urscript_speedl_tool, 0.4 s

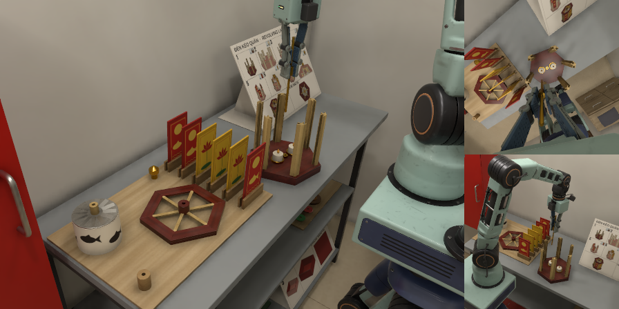R 157 375 966, 0 100 -1, 82 1 57, 14. Base. Camera 1501, 2 55 84, 100 -4 0

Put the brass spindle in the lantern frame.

speedl(in_tool([0.022, 0.061, 0.105, 0.00, -0.01, -0.05]), a=5)
rq_move(239)
set_base([0.000, 0.000, 0.000])
